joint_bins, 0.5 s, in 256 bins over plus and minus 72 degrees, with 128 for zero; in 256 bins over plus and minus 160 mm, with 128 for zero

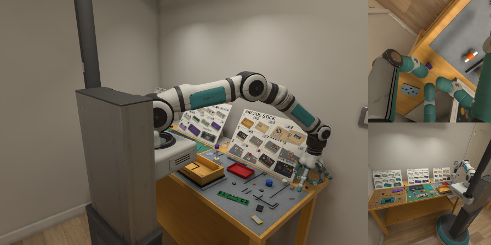R joints 33 70 55 0 54 -104, 648 -379 886, 0 1 -100, 33 94 1, 19, tips 0 -17 132, 112 -37 129, 10 14 133, -10 14 132, -110 -35 132. Torso joints 793. Base. Camera -395 -574 1465, 69 65 -31, 69 -72 1

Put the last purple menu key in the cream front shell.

128 134 124 127 126 126 31 128 128 128 128 128 128 128 128 128 128 128 128 128 128 128 128 128 128 128
